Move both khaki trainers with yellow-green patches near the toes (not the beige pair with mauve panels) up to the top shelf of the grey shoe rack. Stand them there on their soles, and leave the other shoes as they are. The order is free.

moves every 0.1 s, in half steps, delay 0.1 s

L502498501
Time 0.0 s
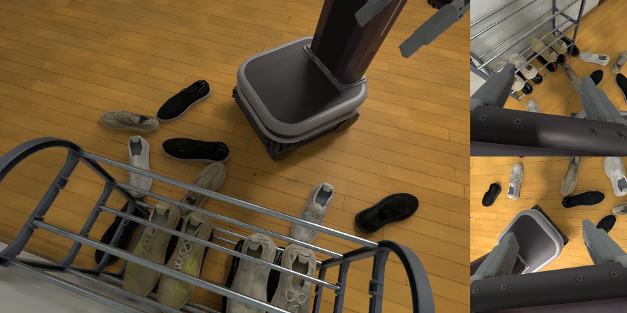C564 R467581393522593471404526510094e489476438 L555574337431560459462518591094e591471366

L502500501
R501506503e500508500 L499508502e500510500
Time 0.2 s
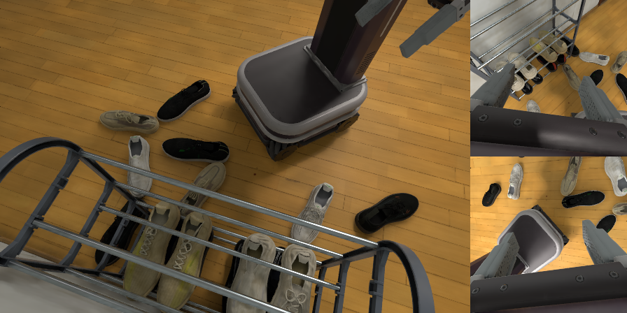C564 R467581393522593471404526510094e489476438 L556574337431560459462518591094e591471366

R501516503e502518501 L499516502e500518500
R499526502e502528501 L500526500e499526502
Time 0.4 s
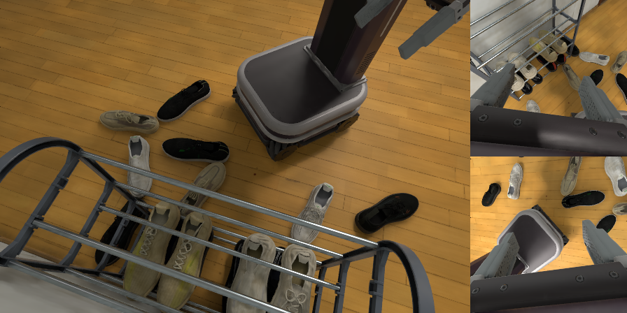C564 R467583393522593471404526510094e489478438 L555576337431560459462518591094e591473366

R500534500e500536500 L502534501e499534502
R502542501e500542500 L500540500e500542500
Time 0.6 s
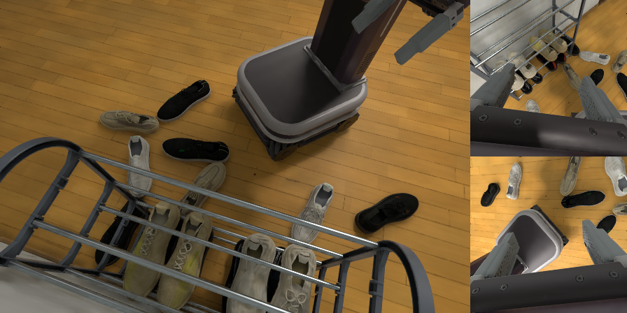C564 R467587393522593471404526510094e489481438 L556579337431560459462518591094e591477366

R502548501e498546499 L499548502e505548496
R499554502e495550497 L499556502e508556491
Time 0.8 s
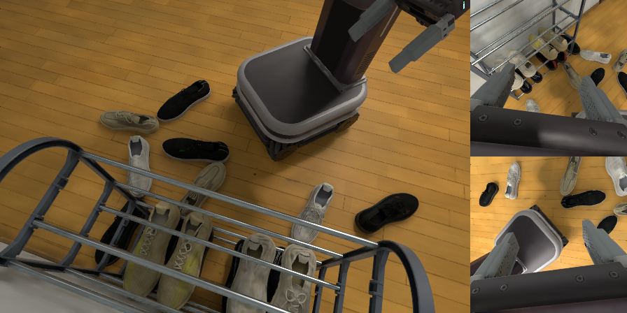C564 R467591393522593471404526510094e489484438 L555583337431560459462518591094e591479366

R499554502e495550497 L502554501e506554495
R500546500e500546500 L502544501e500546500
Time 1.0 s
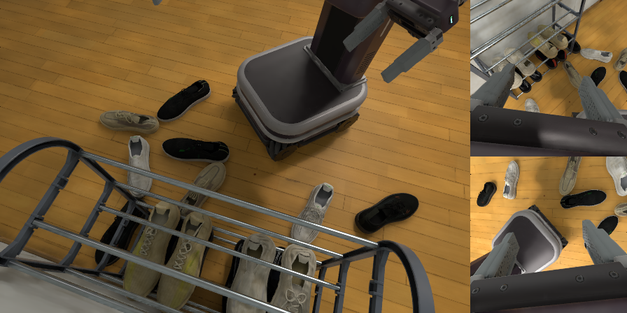C564 R467597393522593471404526510094e489489437 L555589337431560459462518591094e592485365

R502540501e502544501 L501540503e498542503
R502542501e502544501 L499542502e499544502
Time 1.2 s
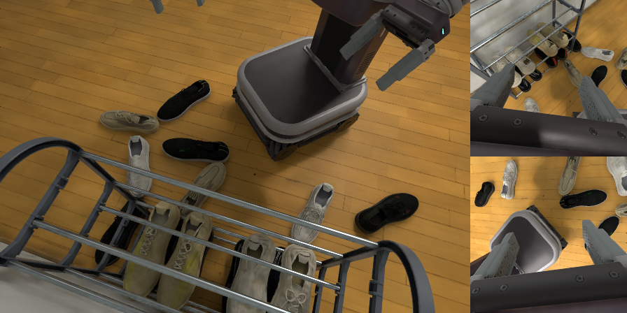C564 R467603393522593471404526510094e489496437 L556595337431560459462518591094e592492365

R499542502e500544500 L500544500e499544502
R500544500e500544500 L500544500e500544500
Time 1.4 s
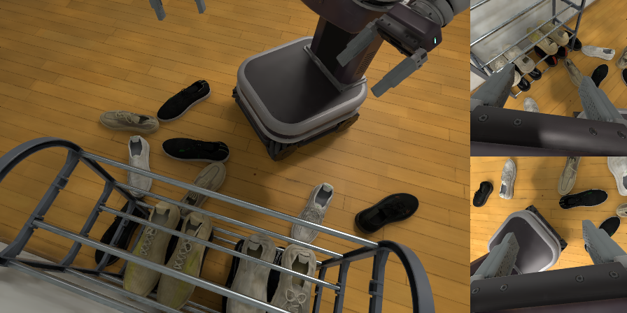C564 R467606393522593471404526510094e489499437 L555599337431560459462518591094e592494365

R500544500e500546500 L501544503e501546498
R502546501e500548500 L501546503e501546498
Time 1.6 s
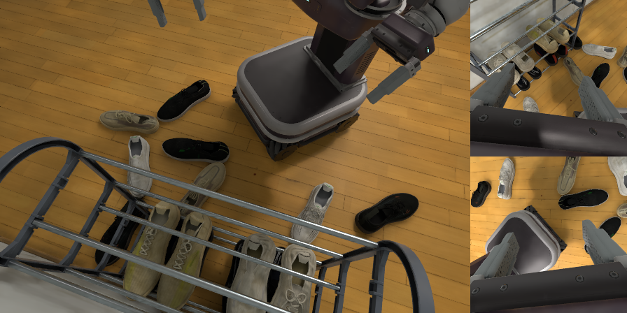C564 R467611393522593471404526510094e489503437 L555603337431560459462518591094e592499365

R501542503e502544501 L502542501e498544503
R499544502e500544500 L500542500e499544502
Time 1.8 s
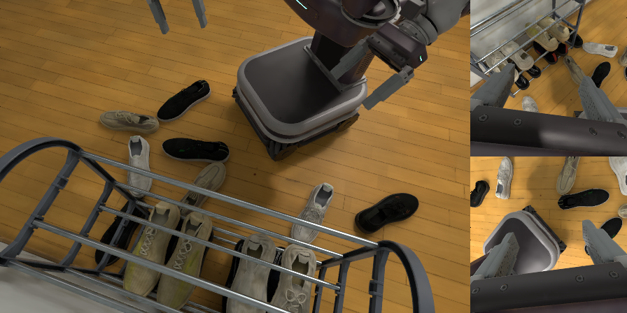C564 R467616393522593471404526510094e489508437 L556608337431560459462518591094e592504365

R500542500e500544500 L500540500e499542502
R500544500e500544500 L499544502e500544500
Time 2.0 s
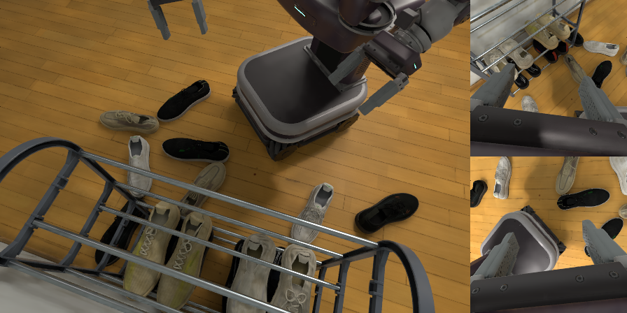C564 R467620393522593471404526510094e489513437 L555613337431560459462518591094e592508365

R500542500e500544500 L501544503e500546500
R501544503e500544500 L502544501e500546500
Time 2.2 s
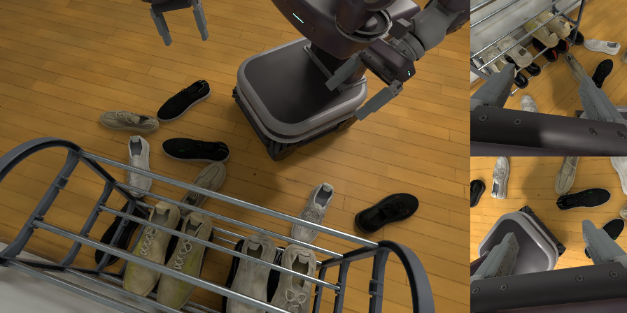C564 R467625393522593471404526510094e489518437 L555617337431560459462518591094e592513365

R501544503e500544500 L500542500e500544500
R500542500e500544500 L500542500e500544500
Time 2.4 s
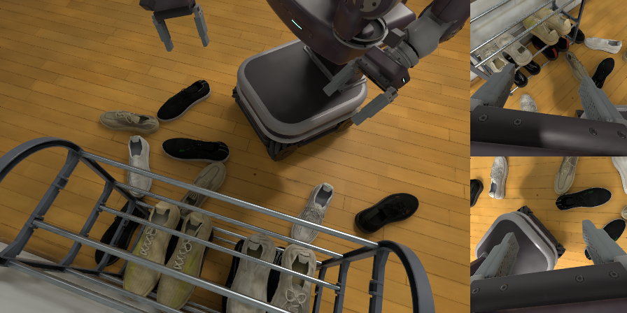C564 R467631393522593471404526510094e489524437 L556623337431560459462518591094e592520365

R500540500e502544501 L499540502e499542502
R500542500e502544501 L499542502e499544502
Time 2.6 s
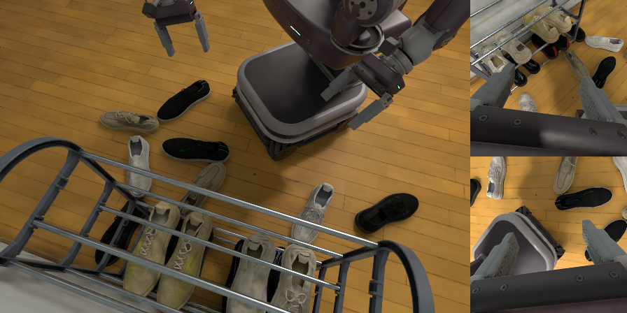C564 R467635393522593471404526510094e489529437 L555628337431560459462518591094e592525365

R499544502e500546500 L500544500e500546500
R500544500e500546500 L502544501e500546500
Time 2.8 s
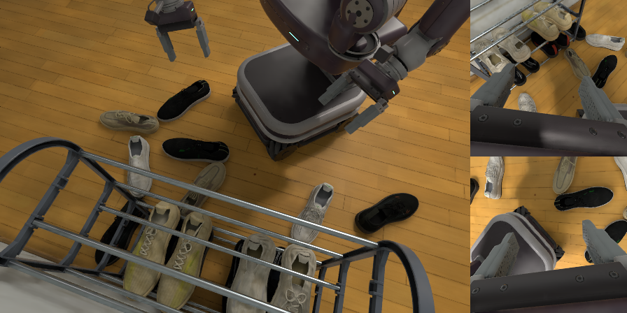C564 R467640393522593471404526510094e489534437 L555633337431560459462518591094e592529365

R502544501e500546500 L502544501e499546502
R502542501e502544501 L500542500e499544502
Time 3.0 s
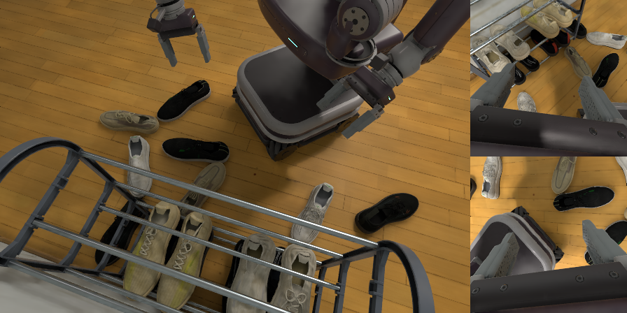C564 R467643393522593471404526510094e489536437 L555636337431560459462518591094e592532365

R499538502e503542502 L500538500e495540504
R499530502e505538503 L499530502e490532510
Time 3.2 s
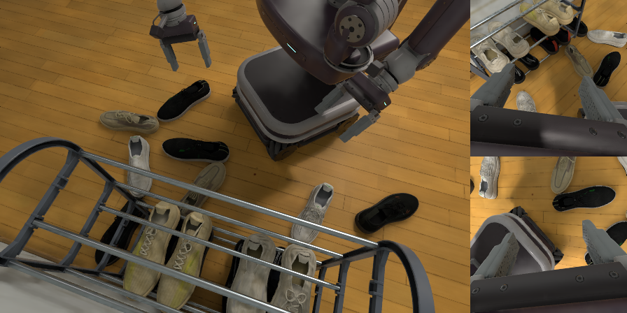C564 R467649393522593471404526510094e489543438 L555642337431560459462518591094e592538365

R500522500e503526502 L502520501e493524507
R500512500e502514501 L502512501e499514502
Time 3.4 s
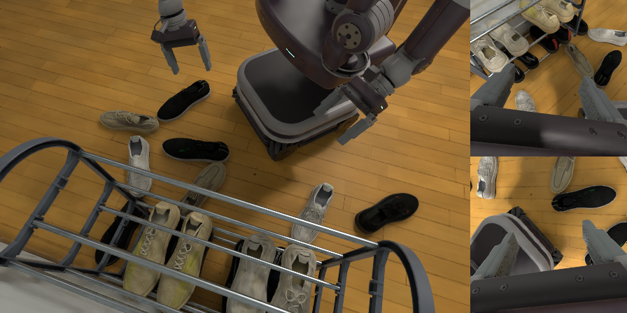C564 R467651393522593471404526511094e490546438 L555644337431560459462518591094e590541366

hold
hold
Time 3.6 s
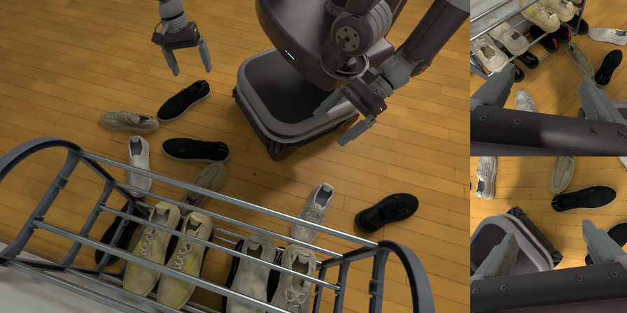C564 R467652393522593471404526510094e490547438 L556645337431560459462518591094e591541366

hold
hold
hold
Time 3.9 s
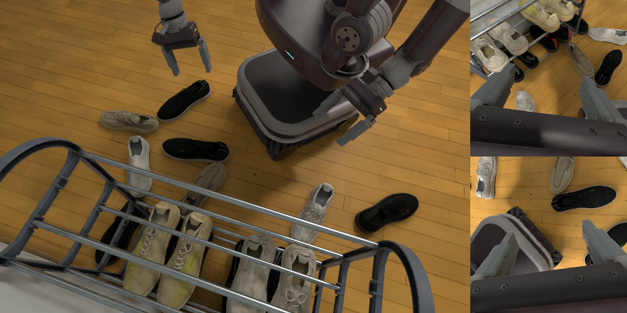C564 R467652393522593471404526510094e490547438 L556645337431560459462518591094e591542366

L499504502501504498500
R502500501 L501512503502510494500
L502520501502518490500
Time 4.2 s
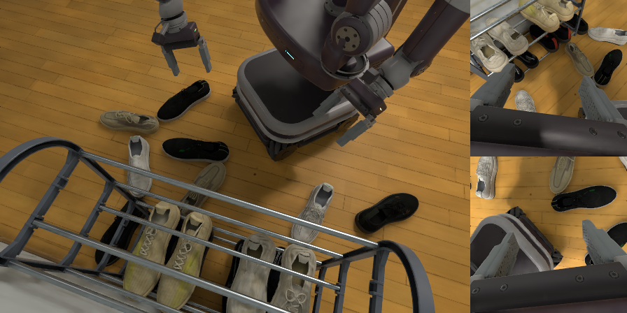C564 R467652393522593471404526510094e490547438 L555645337431561461464518592094e591542365

L504530501503524482500
L506540499503532475500e492508463
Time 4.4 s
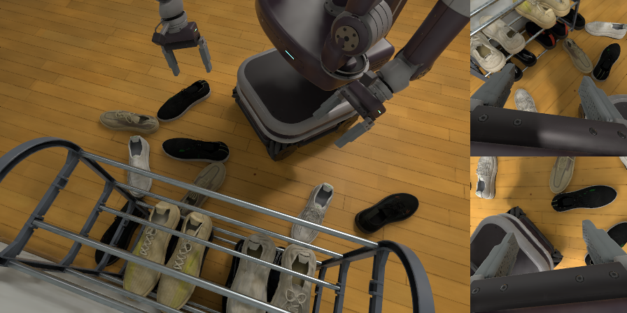C564 R467652393522593471404526510094e490547438 L556647337431563465469518593094e591542364

L508548496503540471500e490510452
L508554488501546467500e481514443
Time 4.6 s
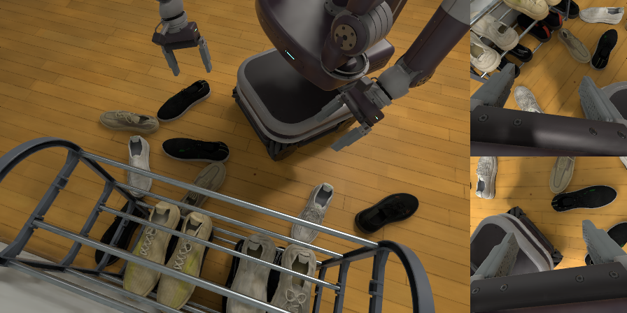C564 R467652393522593471404526510094e489546438 L556652337434571476485520597094e589544357

L508558479497552462500e468516441
L504560466494556457500e456516438
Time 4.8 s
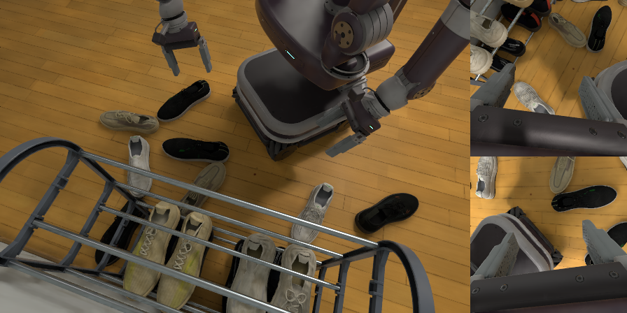C564 R467652393522593471404526510094e489546438 L557657336438577484500520598094e588545354

Re500500500 L498560454489560456500e441520435
L485558441483564454500e427524440
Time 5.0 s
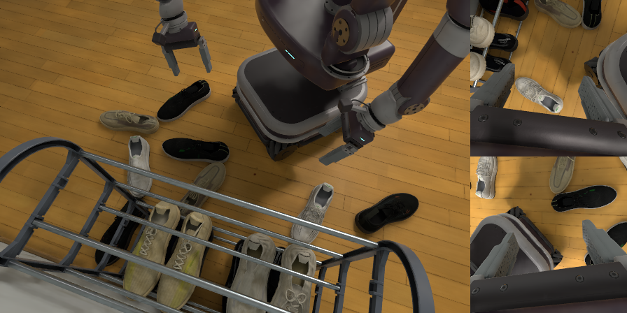C564 R467652393522593471404526510094e489546438 L557665331451587497529519594094e581548344

L470556428478566455500e412528448
L449550419472566456500e398532458
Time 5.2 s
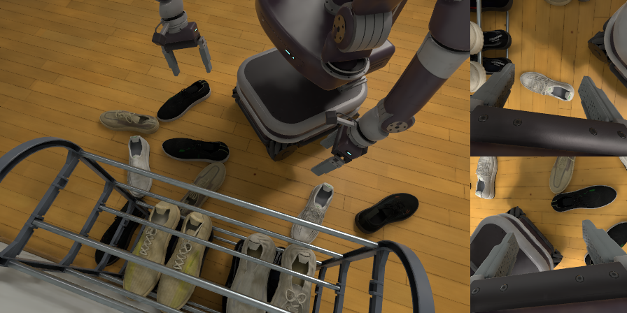C564 R467652393522593471404525510094e489546438 L555672325466594502553518583094e572551337

L429542417467566460500e387534473
Re502500501 L403534418462566464500e379534484
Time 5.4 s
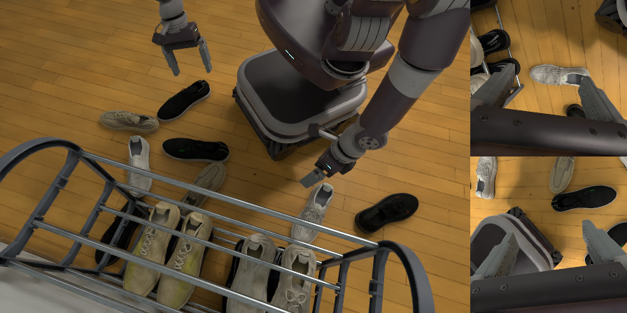C564 R467652393522593471404525510094e489546438 L551676318477597500569516570094e566553335

L382526425458564469500
L364518440457560475500
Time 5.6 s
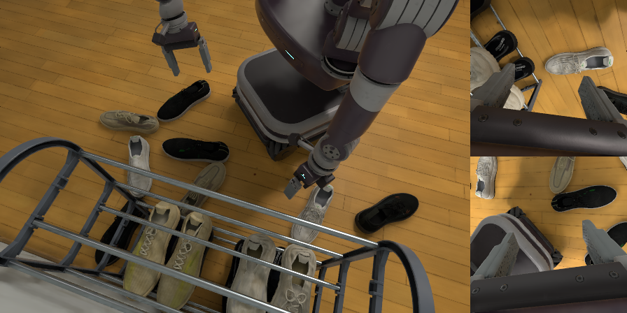C564 R467652393522593471404525511094e490547438 L541681310489599492586513549094e554557332

L353508456455558481500
L346502476457554485500
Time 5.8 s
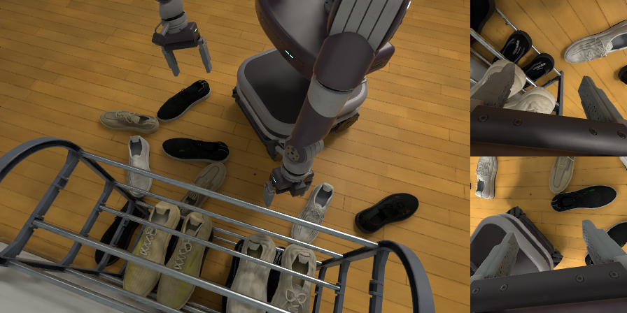C564 R467652393522593471404526511094e490547438 L528684303496598479596510527094e540561333

L348498494461548490500
L357494510465544495500
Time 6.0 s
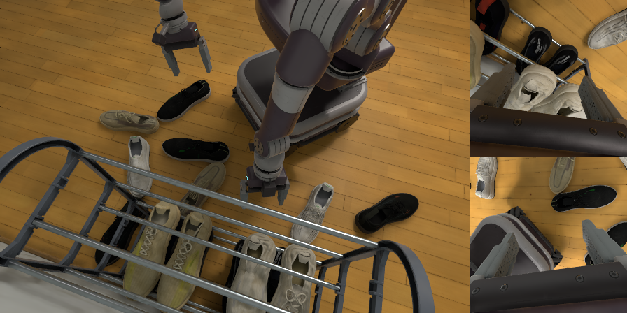C564 R467652393522593471404525510094e490547438 L512685301497594465600506507094e529565338

L371492520468538500500
L392490525473532501500
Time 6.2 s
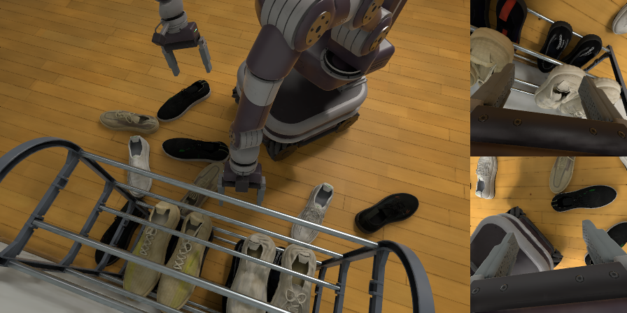C564 R467652393522593471404526510094e490547438 L497685302493589455599503490094e520568343

L416492527479524502500
L441492522486516503500
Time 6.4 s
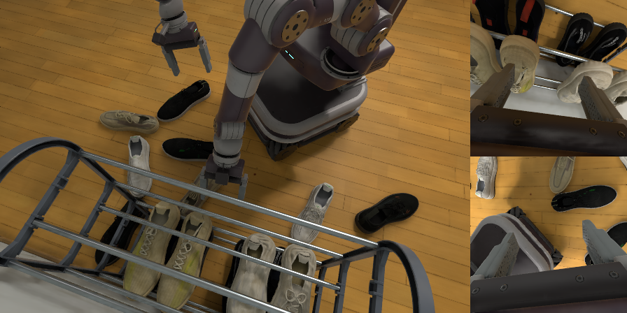C564 R467652393522593471404526510094e490547438 L485684304488584447598501479094e514571349

L468496514492510502500
L487496505
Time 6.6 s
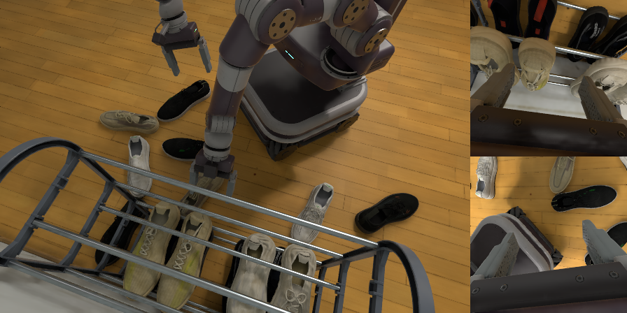C564 R467652393522593471404526510094e490547438 L479684307484581443596500473094e511573352

hold
hold
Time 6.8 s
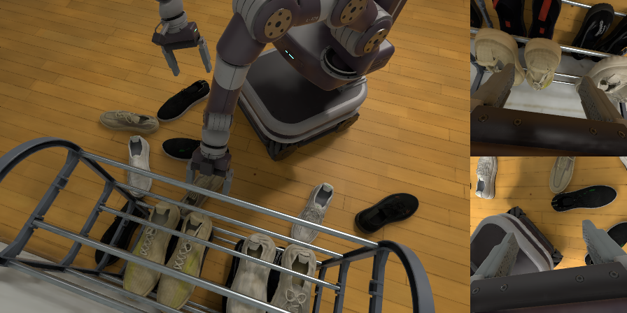C564 R467652393522593471404526510094e490547438 L477683307483580442596499471094e511573353

hold
hold
hold
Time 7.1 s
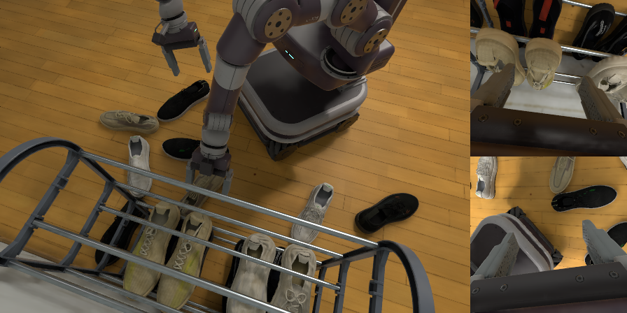C564 R467652393522593471404526510094e490547438 L477683307482580442596500470094e511573353

L503496499
hold
hold
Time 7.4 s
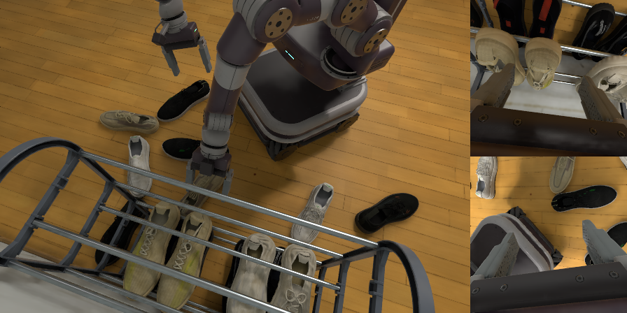C564 R467652393522593471404526510094e490547438 L477683307482580442596500470094e511573353

hold
L494512488
L484528474
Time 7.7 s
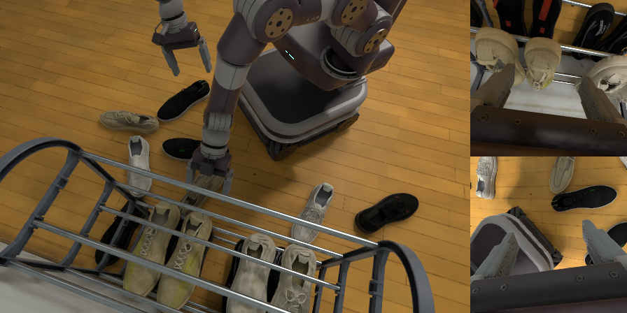C564 R467652393522593471404526510094e490547438 L477684306482580442596500471094e511574353

L477542460500498500500
L473548452
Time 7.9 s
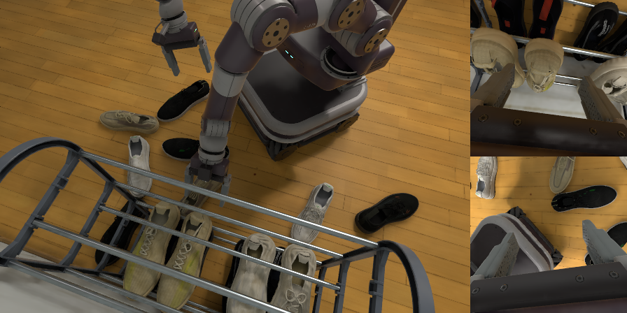C564 R467652393522593471404526510094e490547438 L474688302483580442596499471094e509579350

L474550453
L480548459
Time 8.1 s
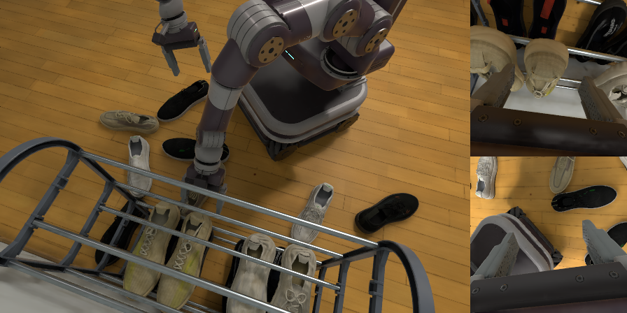C564 R467652393522593471404526510094e490547438 L472693299484580443596499472094e508582348

L485542465
L489536470499500502500
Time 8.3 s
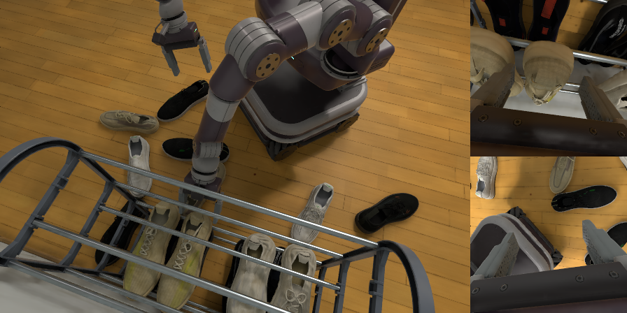C564 R467652393522593471404526510094e490547438 L470699294483580442596499472094e507591344

L492534473
L493532475
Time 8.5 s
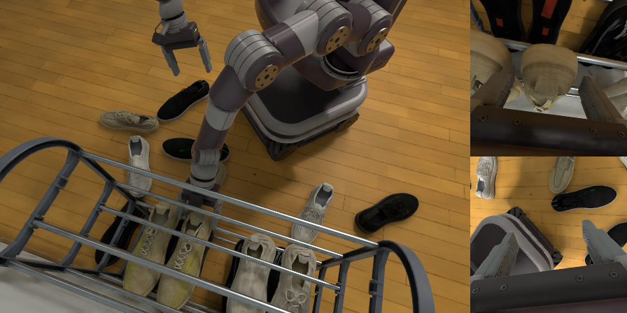C564 R467652393522593471404526510094e490547438 L469702291484580442596499472094e507594344

L493530478
L495524479
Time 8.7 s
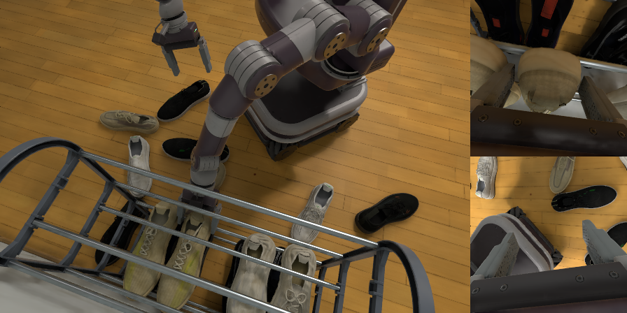C564 R467652393522593471404526510094e490547438 L468706288483580442596500472094e507600341

L496514488
hold
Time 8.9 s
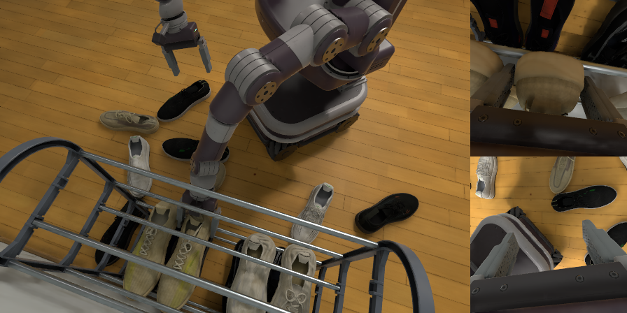C564 R467652393522593471404526510094e490547438 L468708287483580442596500472094e507602341

hold
L500498500
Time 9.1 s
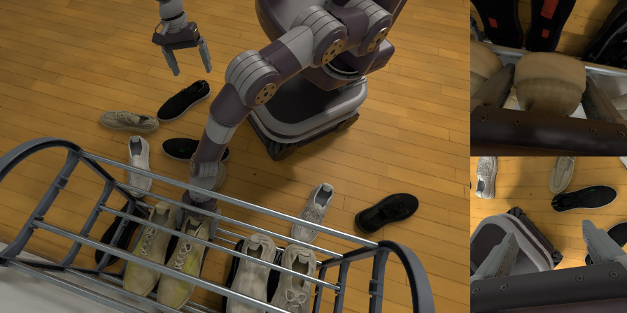C564 R467652393522593471404526510094e490547438 L467708287483580442596500472094e507602341

L500498500500500500460
L500498500500500500460
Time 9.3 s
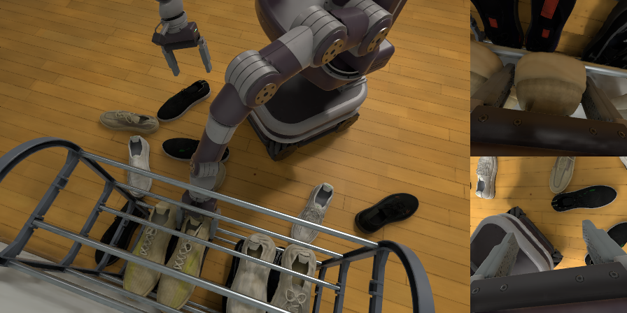C564 R467652393522593471404526510094e490547438 L467708287483580442596500472088e507603341

L500498500500500500460
L502498501500500500490
L502498501500500500490
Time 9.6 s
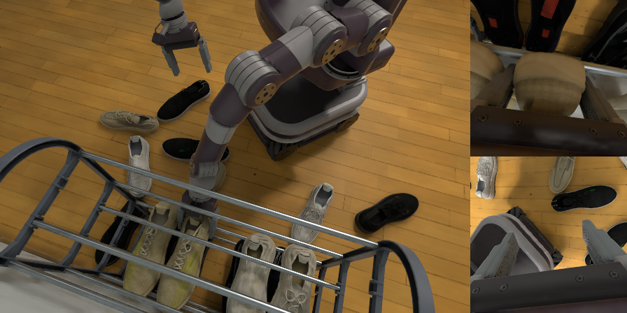C564 R467652393522593471404526510094e490547438 L467708287483580442596500472088e507603341

L502498501500500500490
L502494501
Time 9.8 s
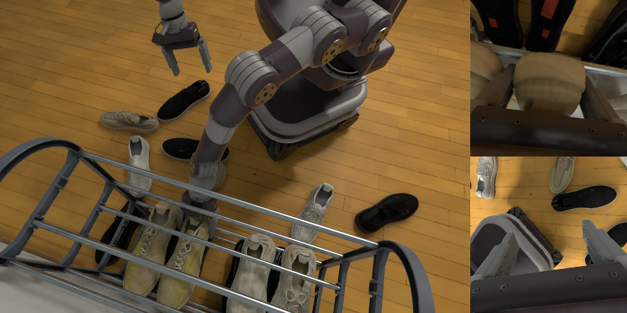C564 R467652393522593471404526510094e490547438 L467708287483580442596500472088e507603341

L503482507
L504468512
